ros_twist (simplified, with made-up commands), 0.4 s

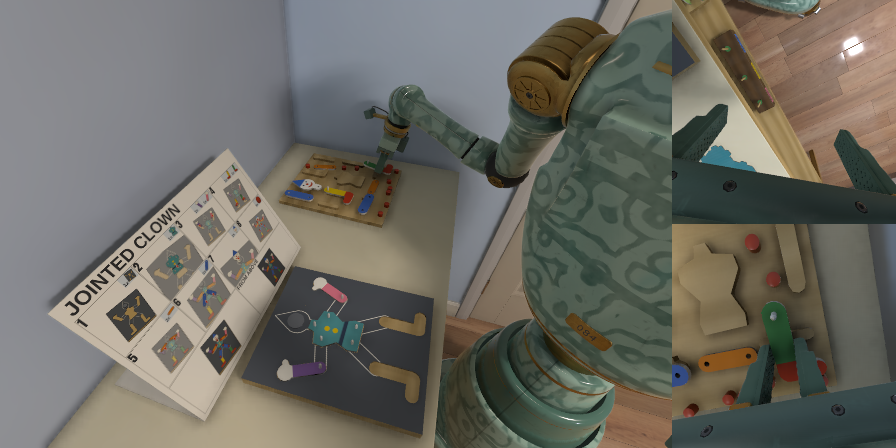R 35 -626 46, 14 -18 -97, -79 -61 0, 22. L 412 120 178, 0 0 -100, 0 100 0, 110. Base. Camera 596 7 603, -39 -61 -69, -85 53 1

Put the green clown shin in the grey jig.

right_twist: {linear: {x: 0.045, y: 0.057, z: 0.071}, angular: {x: 0.04, y: 0.03, z: 0.02}}
right_gripper: {position: 0.020}
left_twist: {linear: {x: 0.000, y: 0.000, z: 0.000}, angular: {x: 0.00, y: 0.00, z: 0.00}}
left_gripper: {position: 0.110}
cmd_vel: {linear: {x: 0.000, y: 0.000}, angular: {z: 0.000}}
